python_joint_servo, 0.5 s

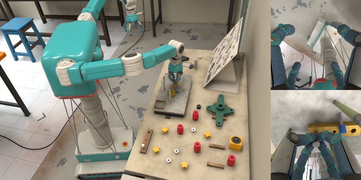R joints 96 27 -92 57 -73 79 22, 571 -104 95, -3 0 -100, -91 -41 3, 8, tips 0 -10 122, 10 0 123, 0 11 123, -11 0 123. L joints 99 91 -81 129 -69 86 39, 340 318 213, -1 0 -100, 95 -33 -1, 95, tips 0 54 123, 54 0 123, 0 -54 123, -54 0 123. Torso joints 395. Base. Camera 458 -1177 983, -9 75 -66, 99 1 -13
right.servo_j([1.682, 0.477, -1.607, 0.999, -1.274, 1.387, 0.385])
right.gripper.move(0.008)
right.move_thumb(0.000, -0.010, 0.122)
right.move_index(0.010, 0.000, 0.123)
right.move_middle(0.000, 0.011, 0.123)
right.move_ring(-0.011, 0.000, 0.123)
left.servo_j([1.732, 1.593, -1.419, 2.260, -1.199, 1.506, 0.678])
left.gripper.move(0.095)
left.move_thumb(0.000, 0.054, 0.123)
left.move_index(0.054, 0.000, 0.123)
left.move_middle(0.000, -0.054, 0.123)
left.move_ring(-0.054, 0.000, 0.123)
torso.move(0.395)
base.move(0.000, 0.000, 0.000)

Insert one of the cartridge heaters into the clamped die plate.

right.servo_j([1.665, 0.460, -1.613, 0.978, -1.279, 1.381, 0.376])
right.gripper.move(0.000)
right.move_thumb(0.000, -0.001, 0.117)
right.move_index(-0.006, -0.003, 0.114)
right.move_middle(0.001, -0.005, 0.113)
right.move_ring(0.005, -0.003, 0.114)
left.move_thumb(0.000, 0.055, 0.123)
